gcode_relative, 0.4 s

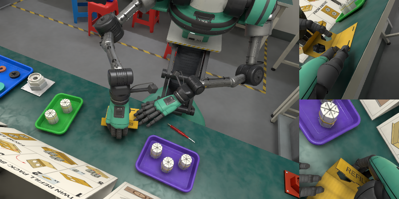R 580 -219 832, -42 -8 -91, 89 16 -42, 60, tips 15 10 124, 21 84 125, 4 85 125, -12 85 122, -27 84 111. L 476 -109 764, 15 -17 -97, -57 79 -23, 31, tips 55 -104 74, 27 -145 95, 4 -154 101, -18 -145 97, -39 -121 88. Base. Camera 994 -105 1470, -65 -5 -75, -20 97 11

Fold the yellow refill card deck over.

T1 G91 G1 X-20.2 Y-4.0 Z4.2 A1.0 B-6.5 C0.0 S60.1
T1 M100 (little) 0.0 1.5 -1.1
T2 G91 G1 X0.0 Y0.0 Z0.0 A0.0 B0.0 C0.0 S15.5
T2 M100 (index) -0.2 2.4 3.6
